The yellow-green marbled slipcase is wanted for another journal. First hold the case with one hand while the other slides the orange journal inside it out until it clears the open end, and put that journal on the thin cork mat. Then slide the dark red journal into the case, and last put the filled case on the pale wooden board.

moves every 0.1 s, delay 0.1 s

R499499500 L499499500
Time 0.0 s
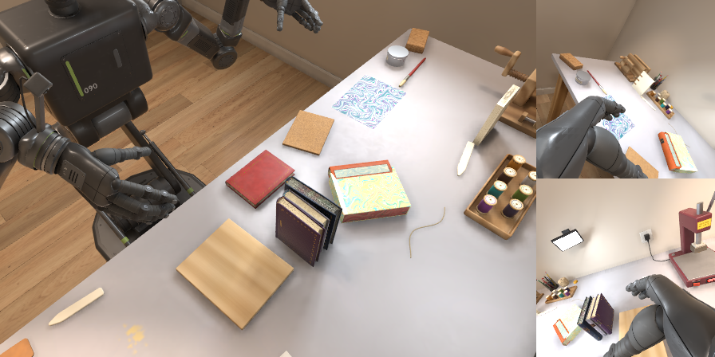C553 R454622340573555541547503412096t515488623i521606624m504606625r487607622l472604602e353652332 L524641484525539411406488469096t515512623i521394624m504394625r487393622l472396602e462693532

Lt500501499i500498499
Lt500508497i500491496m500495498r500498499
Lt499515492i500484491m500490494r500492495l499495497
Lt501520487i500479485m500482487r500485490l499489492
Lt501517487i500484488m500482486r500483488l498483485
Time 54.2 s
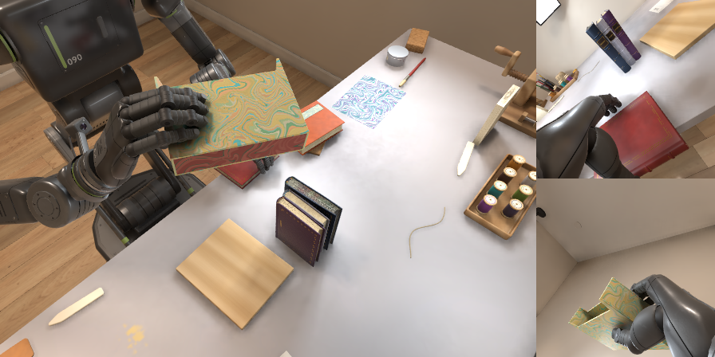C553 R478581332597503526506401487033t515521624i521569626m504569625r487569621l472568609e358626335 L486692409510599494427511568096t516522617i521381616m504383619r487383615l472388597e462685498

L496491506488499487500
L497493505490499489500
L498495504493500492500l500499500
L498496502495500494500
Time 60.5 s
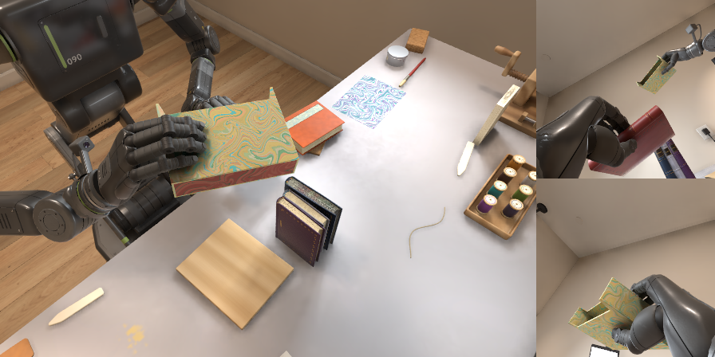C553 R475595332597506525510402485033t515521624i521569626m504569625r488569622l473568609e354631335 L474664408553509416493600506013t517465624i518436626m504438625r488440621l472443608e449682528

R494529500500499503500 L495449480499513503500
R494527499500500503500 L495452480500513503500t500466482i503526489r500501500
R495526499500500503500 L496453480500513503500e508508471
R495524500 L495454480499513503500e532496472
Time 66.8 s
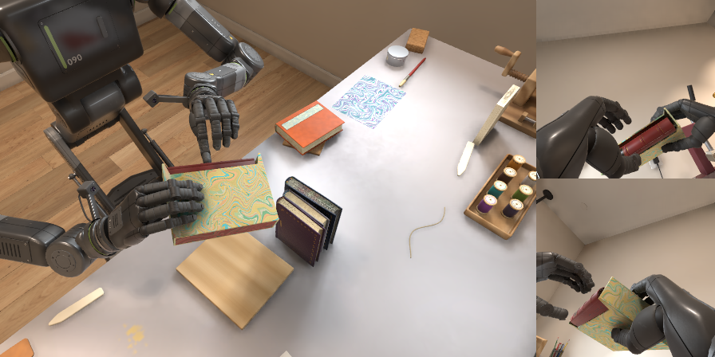C553 R470624330595515527520403484033t516521624i521569626m505569625r488569622l473568609e346640337 L474621353516531406477594527047t515486624i523423625m504423625r488423622l472420609e487661473

L503487500i499500500
Rt500541484l502496499 L504489495500501500500
L504493491
L504497488
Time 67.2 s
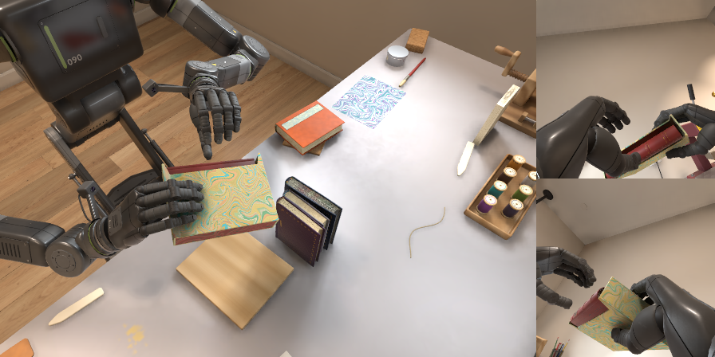C553 R470624330595515527520403484033t516521624i521569626m505569625r488569622l473568609e346640337 L476617353515533407476593529046t515484624i521423625m504423625r488422622l472420609e488658472

L504500487
L504501488
Rl501497499 L503501490
L502500494
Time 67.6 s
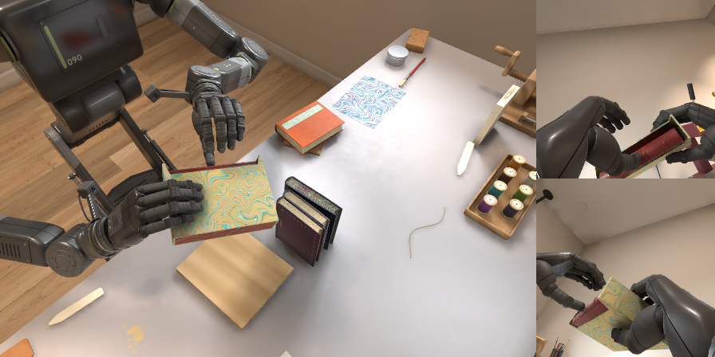C553 R470624330595515527520403484033t516521624i521569626m505569625r488569622l474568609e346640337 L477617347515533407476593529046t515484624i521423625m504423625r488422622l472420609e487657467

hold
L500498504
L500496509
Rl500497500 L501493517e509494513
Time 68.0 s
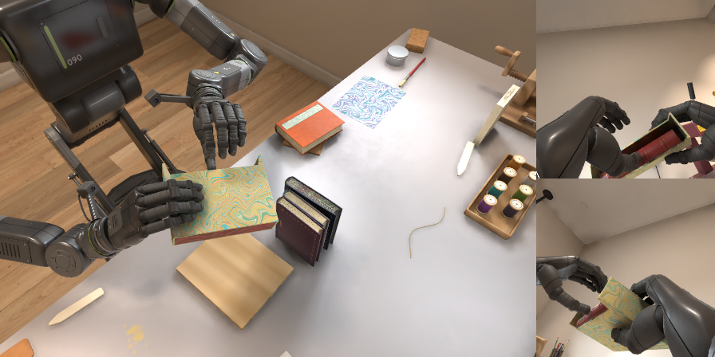C553 R470624330595515527520403484033t516521624i521569626m505569625r488569622l474568608e346640337 L477618346515533407476593529046t515484624i521423625m504423625r488422622l472420609e487657467

L502489525
L502488530
L501488530
L501490526
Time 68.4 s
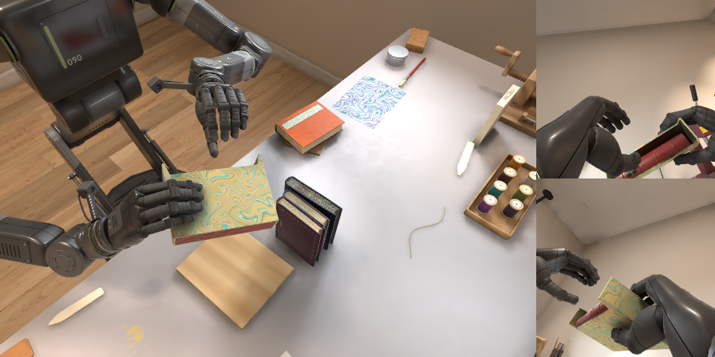C553 R470624330595515527520403484033t516521624i521569626m505569625r488569622l473568609e346640337 L478614355515532407476593528046t515484624i521423625m504423625r488422622l472420609e492654475

L501492519
L500496511
L500498505
hold
